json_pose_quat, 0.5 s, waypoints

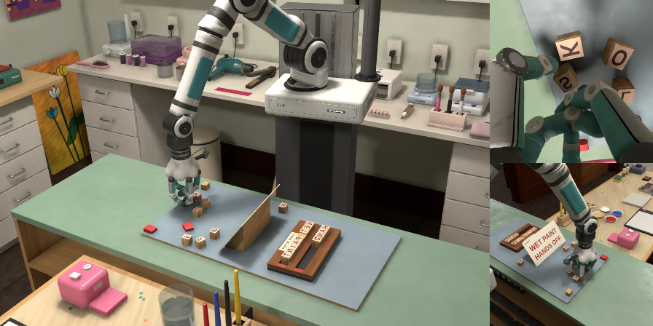R 496 -252 37, 0 0 -100, 96 27 0, 30, tips 0 -37 147, -14 4 118, 9 13 146, -10 13 147, 20 7 91. Base. Camera 1795 496 927, -82 -34 -46, -37 93 -4
{"arm": {"position": [0.496, -0.252, 0.037], "rotation": [0.000, -0.606, -0.795, 0.000], "gripper": 0.030, "thumb": [0.000, -0.037, 0.147], "index": [-0.014, 0.004, 0.118], "middle": [0.009, 0.013, 0.146], "ring": [-0.010, 0.013, 0.147], "little": [0.020, 0.007, 0.091]}, "base": [0.000, 0.000, 0.000]}

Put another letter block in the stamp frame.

{"arm": {"position": [0.497, -0.252, 0.037], "rotation": [-0.002, -0.607, -0.795, 0.001], "gripper": 0.017, "thumb": [0.000, -0.026, 0.147], "index": [-0.017, 0.005, 0.115], "middle": [0.007, 0.009, 0.146], "ring": [-0.007, 0.010, 0.147], "little": [0.020, 0.007, 0.093]}}
